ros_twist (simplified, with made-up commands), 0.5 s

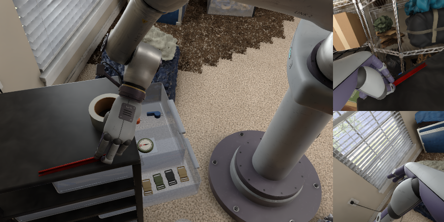R 563 -117 788, 57 72 -40, 72 -67 -20, 106, tips 16 -12 136, 28 115 137, 5 116 138, -18 116 134. L 483 545 662, 30 36 -88, 47 -86 -19, 3, tips 18 -43 136, 23 -61 137, 6 -65 138, -11 -28 71. Camera 206 824 1244, 25 -61 -75, -91 -42 5

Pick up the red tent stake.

right_twist: {linear: {x: 0.000, y: 0.000, z: 0.000}, angular: {x: 0.00, y: 0.00, z: 0.00}}
right_gripper: {position: 0.106}
right_thumb: {thumb_x: 0.000, thumb_y: 0.000, thumb_z: 0.000}
right_index: {index_x: 0.000, index_y: 0.000, index_z: 0.000}
right_middle: {middle_x: 0.000, middle_y: 0.000, middle_z: 0.000}
right_ring: {ring_x: 0.000, ring_y: 0.000, ring_z: 0.000}
left_twist: {linear: {x: -0.137, y: -0.121, z: -0.001}, angular: {x: 0.00, y: 0.00, z: 0.00}}
left_gripper: {position: 0.000}
left_thumb: {thumb_x: 0.001, thumb_y: -0.001, thumb_z: 0.000}
left_index: {index_x: 0.000, index_y: 0.002, index_z: -0.001}
left_middle: {middle_x: 0.000, middle_y: -0.002, middle_z: 0.003}
left_ring: {ring_x: 0.000, ring_y: 0.000, ring_z: 0.000}
